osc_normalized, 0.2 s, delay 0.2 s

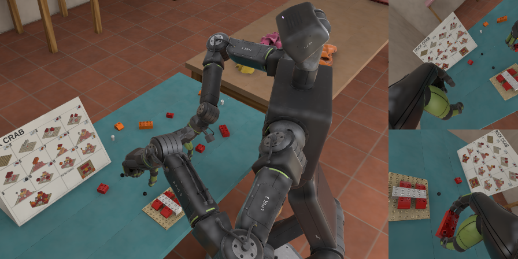R 390 -14 123, 1 -1 -100, 87 49 1, 58, tips 16 10 125, 24 82 125, 7 82 126, -10 42 56, -22 41 51. L 401 288 335, 0 0 -100, -90 44 0, 22, tips 15 -21 124, 15 -73 125, 6 -44 74, -10 -40 66, -22 -40 59. Base. Camera 93 977 1164, 18 -74 -65, -96 -27 4

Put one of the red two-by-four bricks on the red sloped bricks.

[-0.058, 0.323, -0.040, -0.006, 0.002, 0.305, 0.11, 0.000, 0.000, 0.000, 0.000, 0.000, 0.000, 0.000, 0.000, 0.000, 0.000, 0.000, 0.000, 0.000, 0.000, 0.000, 0.000, 0.000, 0.000, 0.000, 0.000, 0.000, 0.53, 0.000, 0.000, 0.000, 0.000, 0.000, 0.000, 0.000, 0.000, 0.000, 0.000, 0.000, 0.000, 0.000, 0.000, 0.000, 0.000, 0.000, 0.000]
